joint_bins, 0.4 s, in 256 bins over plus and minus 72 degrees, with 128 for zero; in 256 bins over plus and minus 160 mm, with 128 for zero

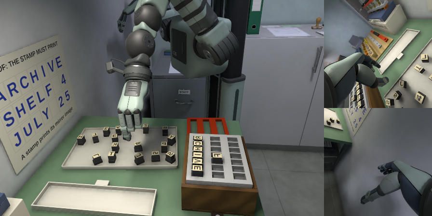R joints 170 41 89 142 80 -41 14, 282 -140 251, 0 0 -100, 100 0 0, 81, tips 13 -10 103, 18 89 104, 3 90 105, -11 90 102. L joints 148 -13 -43 115 -10 -13 39, 457 440 121, 1 1 -100, -52 -85 -1, 21, tips 13 -16 104, 13 -62 105, 6 -37 62, -8 -34 55. Torso joints 606. Base. Camera 547 906 425, -30 -83 -47, -93 37 -5

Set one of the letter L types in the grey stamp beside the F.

128 128 128 128 128 128 128 255 128 128 128 128 128 128 128 128 128 128 128 128 125 139 133 120 107 141 86 65 128 128 128 128 128 128 128 128 128 128 128 128 128 128 128 128
